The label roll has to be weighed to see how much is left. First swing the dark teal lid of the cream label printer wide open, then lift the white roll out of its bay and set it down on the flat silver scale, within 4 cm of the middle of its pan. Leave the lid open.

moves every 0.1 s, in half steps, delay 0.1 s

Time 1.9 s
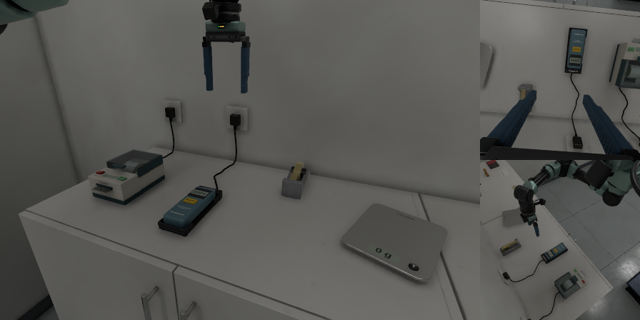C523 R491527417500600500409500541080e490473342

hold
R490504501503500499500
R476510501506500499500
R453518499507500497500
R429526501509500496500
R414532503510500495500e501506494
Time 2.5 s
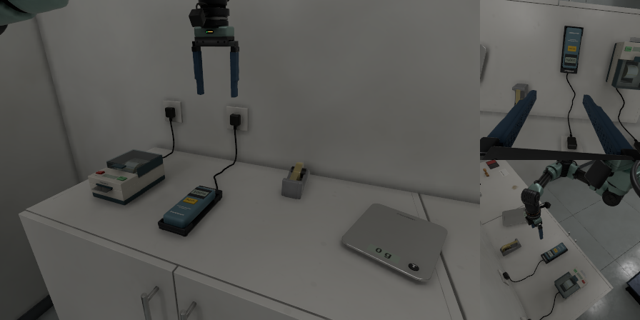C523 R483530417502600504409500541080e490474341

R407534502513500494500e500504500
R403536501513500494500e502506504
R401536500515500495500
R403536501515500495500
R402536503515500495500
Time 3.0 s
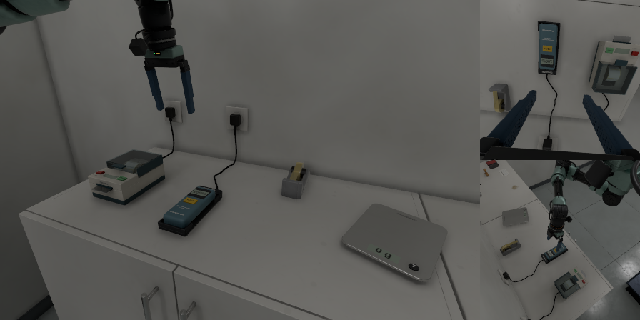C523 R457540418508598517409501541080e491476342

R402536503515500495500
R403538501516500493500e487508574
R405540502516500493500e478508590
R405540505515500495494
R409546507515500495500
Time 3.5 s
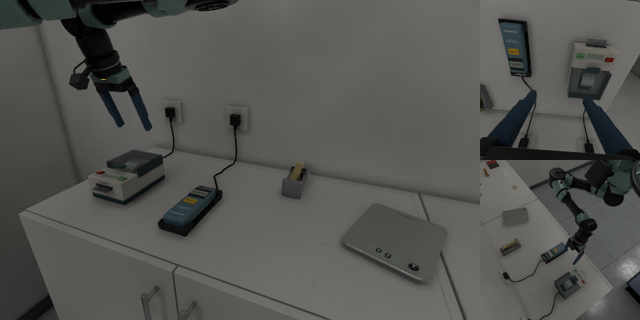C523 R429550419515594532409501541080e487479361

R413554508515500495492
R425562510512500496500
R443568517509500496497e440548571
R468558518509500496500e456534545
R489542514508500498500
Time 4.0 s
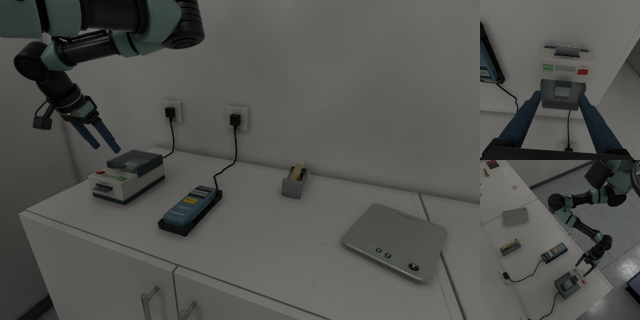C523 R409567422519588542409501541064e471491389

R500524507506500499500
R502510501
hold
hold
R503508507500500500497
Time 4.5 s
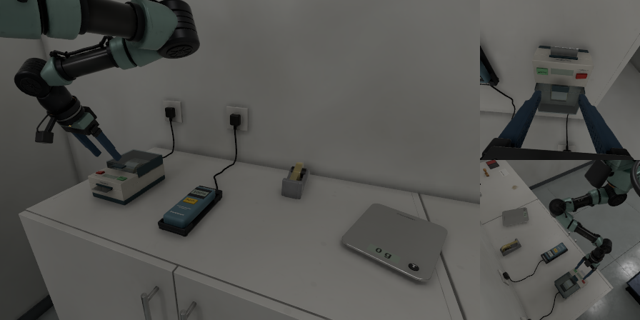C523 R409572424520587545409500541064e468495391

R504518512502500501492
R505528515
R507534516500502500496
R507534516
R505528515
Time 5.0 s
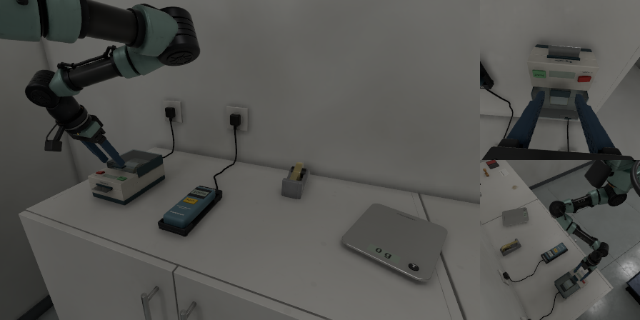C523 R410578428521587546409500542052e468498391

R504522512e499504502
R504516509e498498503
R503508507
R502504501500500500497
hold
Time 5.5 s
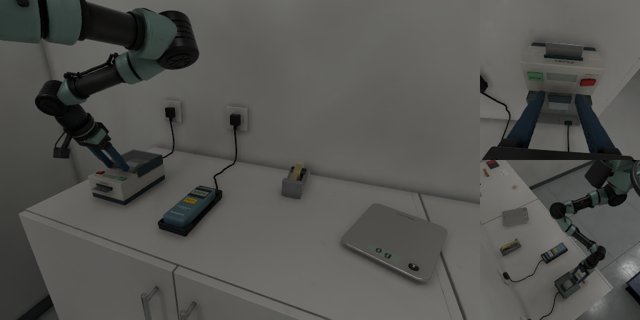C523 R411583430521587546409500542052e467500391

R500500500500500500485
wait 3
R500498500500500500495
hold
hold
R501484503
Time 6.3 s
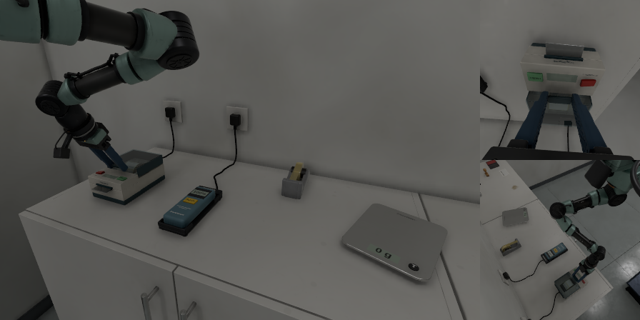C523 R411583430521587546409500541040e468500391

R503468507
R508454514
R511448521
R514446530e511462493
R519444538e509456494
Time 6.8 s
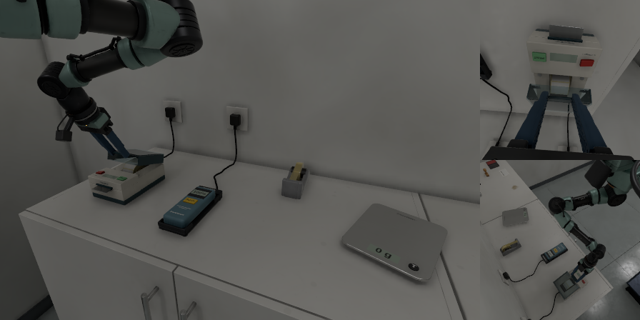C523 R413572434520587545409500541040e470494390

R522446549
R526452556
R528460564
R531470568e501478498
R531482568e496482502
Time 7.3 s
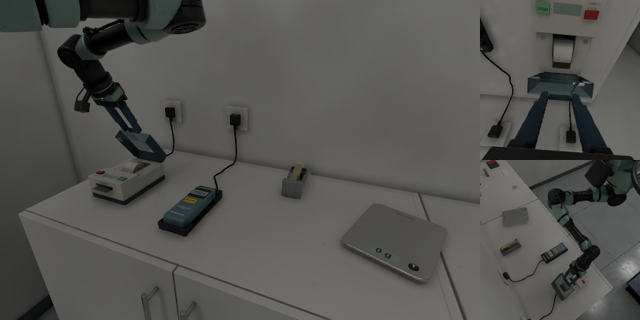C523 R420559449520587545409500541040e472485388

R532490567
R527500559
R525504555
R522508544
R517508534e493502507
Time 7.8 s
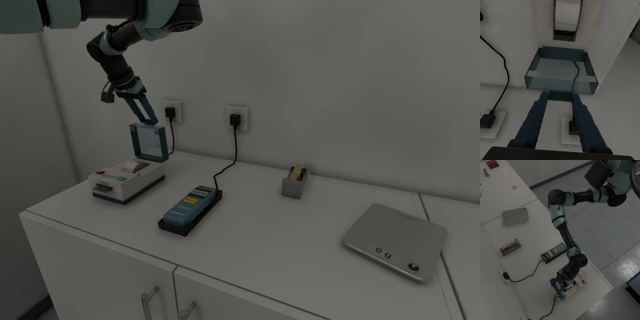C523 R427558466520587545409500541040e470484389

R509506520503500499506
R505502508501500498504
hold
hold
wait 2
R501498498500500500512
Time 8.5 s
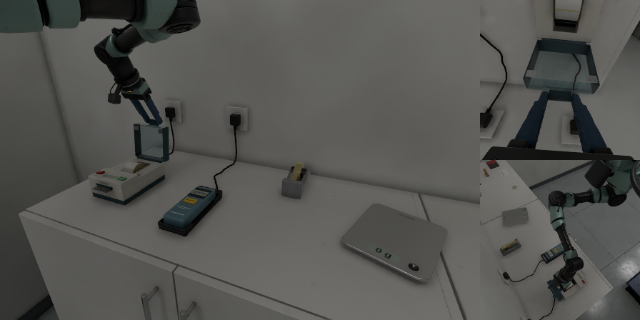C523 R429559469520587545409500541040e469485391

hold
hold
hold
R496498495500500500503
R492490483
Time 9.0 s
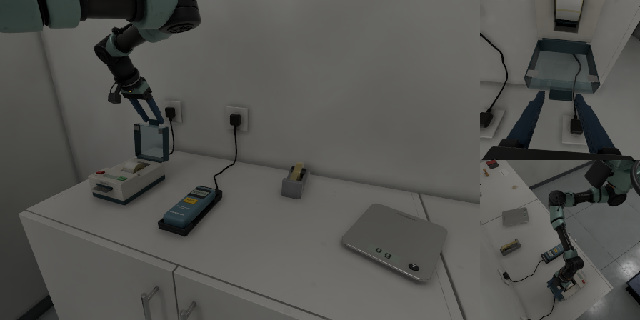C523 R429559469520587545409500541052e469485390

R486482466500500500507
R477480446
R469494432e509488489
R467520423500500500500e507500493
R468546426500500500504
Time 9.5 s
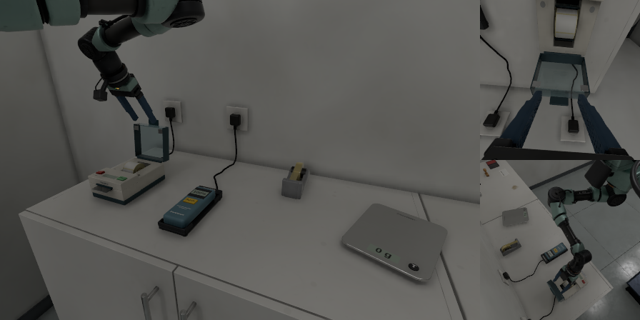C523 R424556457520587546409500541062e472482388

R472564438500500500500
R480574457
R487578475e489546510
R495566490e490532508
R499546497
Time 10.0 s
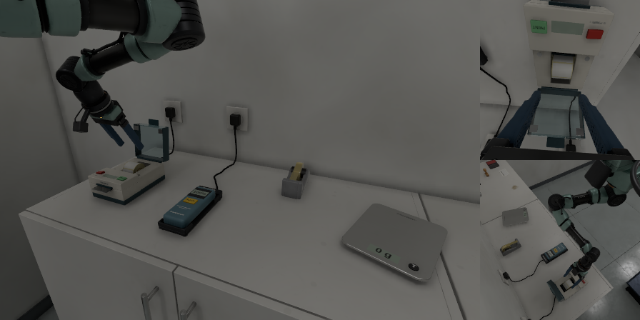C523 R417573443520586546409500541066e471493389

R498526499
R500508500
hold
hold
hold
R501508503500500500497
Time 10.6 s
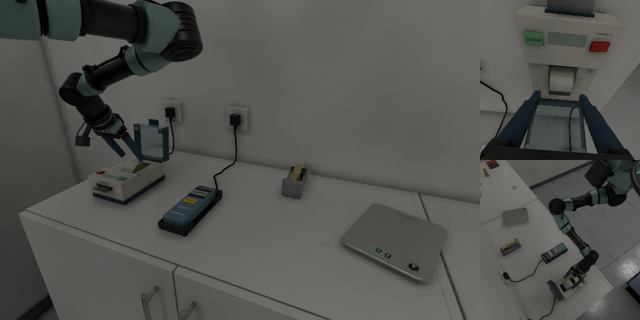C523 R417580443520586546409500541066e470496389

R502518504
R501526506500500500492
R502528508500500500492
R501524506
R501518503
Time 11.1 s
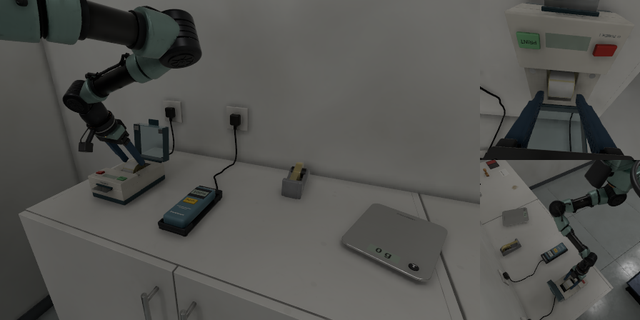C523 R418585444521587546409500541055e469500390

hold
R500502500
R500500500500500500481
hold
hold
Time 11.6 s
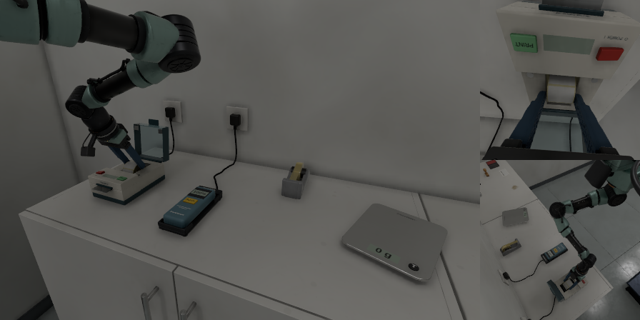C523 R418588444521586546409500541044e469501390

hold
hold
R500500500500500500490
hold
hold
R500484500e500482504
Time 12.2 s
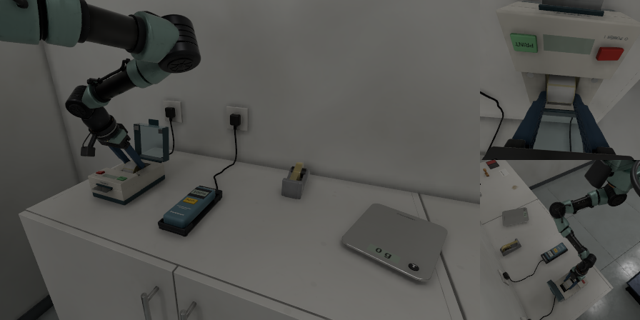C523 R418588444521586546409500541044e469501390

R500466500
R499450502
R503440499
R511428497e517452487
R524424491500502500500e525446478
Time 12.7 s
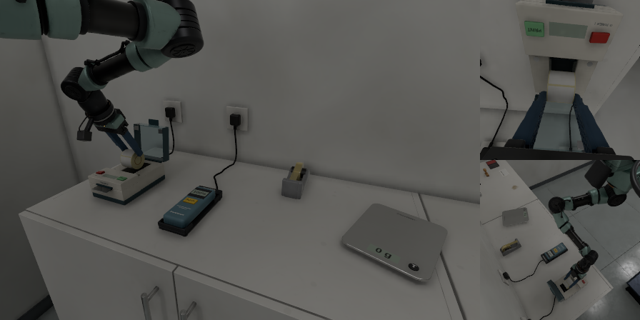C523 R418575444520587546409500541044e470495389

R552442480498508499500
R577466470500512500500e544468440
R594484466500514500500e552474424
R600496463500514500500e546482418
R601502461500514500500e542480413
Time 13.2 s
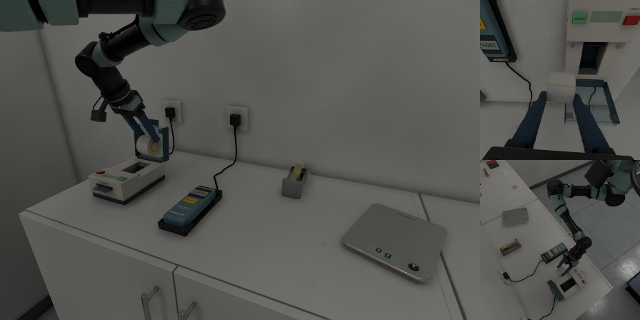C523 R437564437524587543413500549044e481483375

R601502461501514498500e531480416
R601502461499516497500e525484417
R600502460498514499500e520482414
R601500461500514500500e514478417
R601500461500514500500e508480423
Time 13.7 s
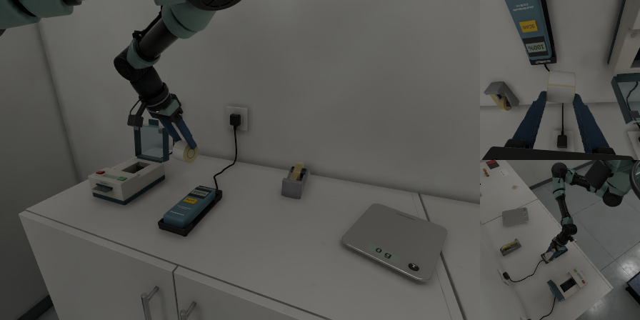C523 R466565426531587540421500561044e490478351

R601502461500514500500e502484428
R601502461500514500500e498486431
R601500461501516498500e496486439
R601500461501516498500e494486449
R601500461500514496500e493492454
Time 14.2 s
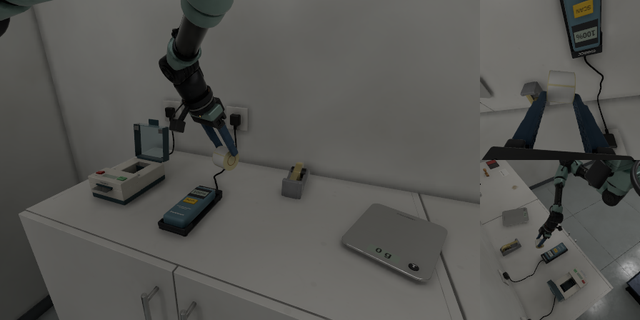C523 R494565415536586535430500571044e490474331

R601500461502514492500e494500456
R603500462506514490500e494504461
R603498462507514488500e494508464
R603498462507514488500e495514466
R603498462508514486500e496518469
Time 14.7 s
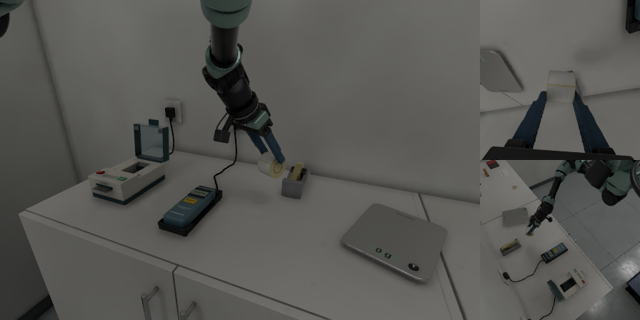C523 R523565404548581533440502580044e488474319

R604498461508514486500e497524475
R604498461508514486500e498526480
R603498462507514485500e498524485
R601498461507514485500e499526490
R601498461508514486500e502530497
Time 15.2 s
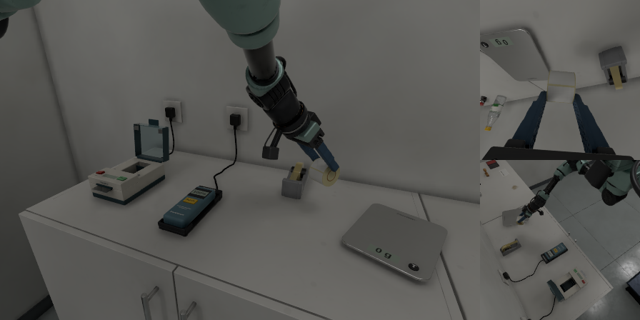C523 R552565393562572532452503588044e487480313

R603498462508514486500
R602500464508514486500
R597502464509514485500
R585514468508514486500
R570530475506512490500e501552524
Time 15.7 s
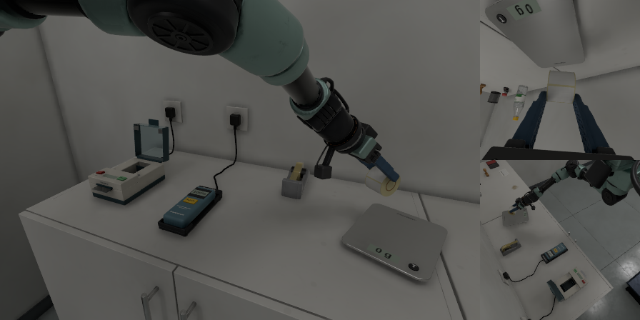C523 R580565382574561528464501593044e488491314

R550552484502506492500e502556534
R532570489
R517562496
R504540500
R498518503
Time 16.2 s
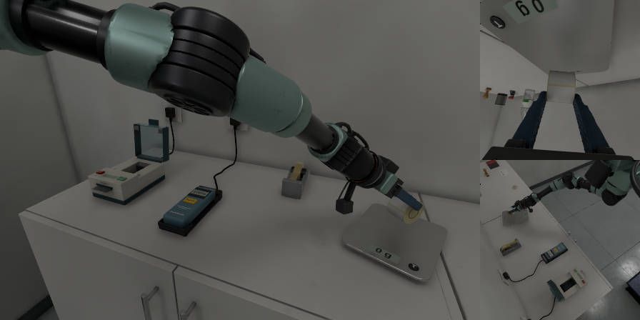C523 R591580378578557526468501595044e488506322

hold
hold
R500500500
R500502500
R500506500
R500510500502500501500
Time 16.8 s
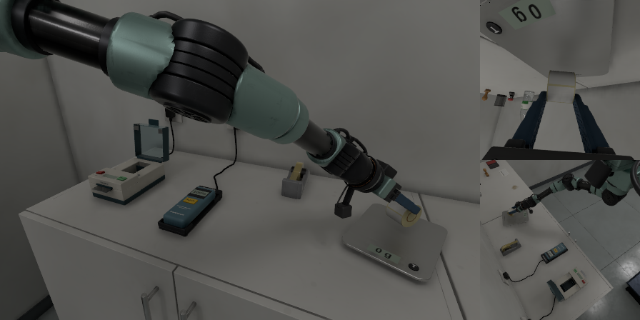C523 R590582378578557526468501595044e488508323

R500514500
R499518502
R499520502
R499520502
R500514500
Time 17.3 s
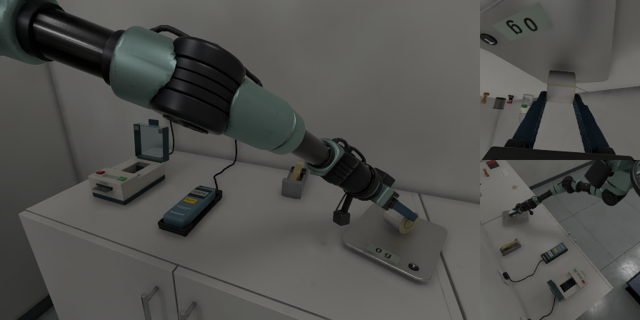C523 R590587378578557526468500595044e487512325

R500510500
hold
hold
R500504500499500502516
hold
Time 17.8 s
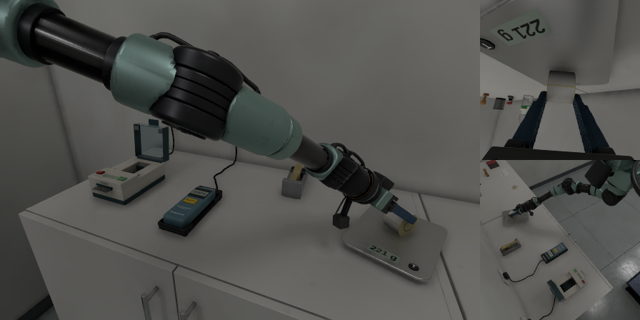C523 R590588379578557526468500595044e486514326

hold
hold
R498496499500500500503
R497486498
R493470496502500501508
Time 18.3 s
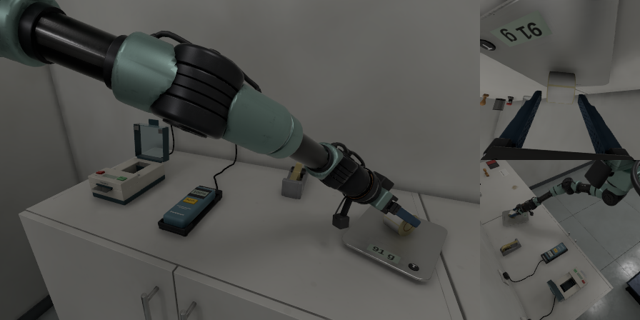C523 R590588378577558526468500595063e487513326

R487448494e505460458
R480430495500500500507e504442451
R478424494e502436454
R479430492e500440462
R485448493e496456472
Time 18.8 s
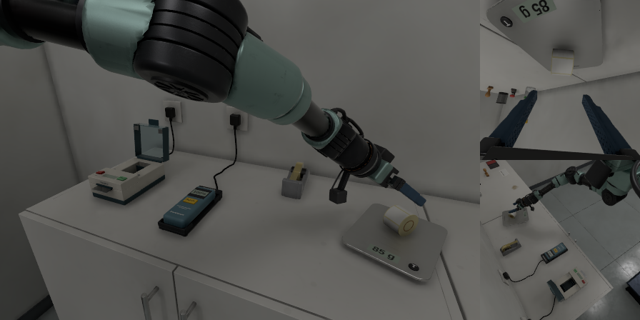C523 R586571377577558526468500595078e487501315

R490468496e498474485
R496484500e500486496
hold
hold
hold
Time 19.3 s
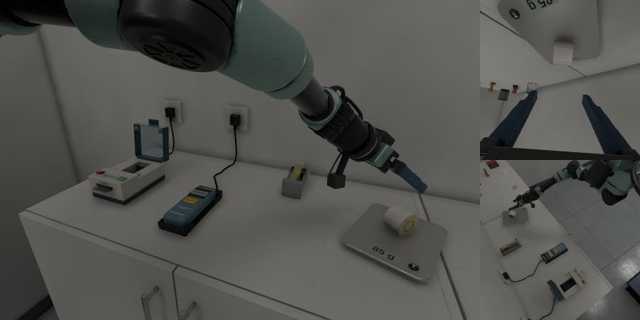C523 R584565376577558526468500595078e487494311

hold
hold
hold
hold
hold
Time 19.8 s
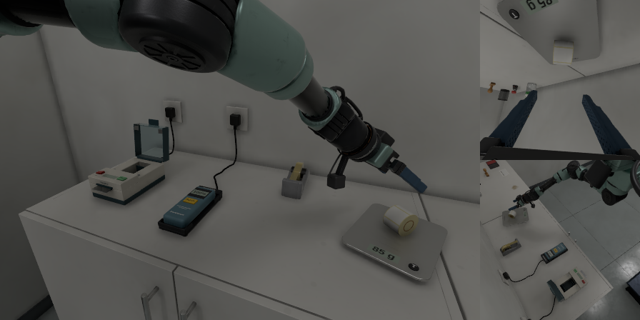C523 R584565376577558526468500595078e487494311

hold
hold
hold
hold
hold
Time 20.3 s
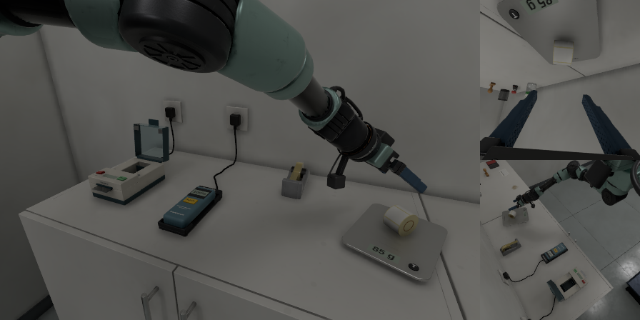C523 R584565376577558526468500595078e487494311

done
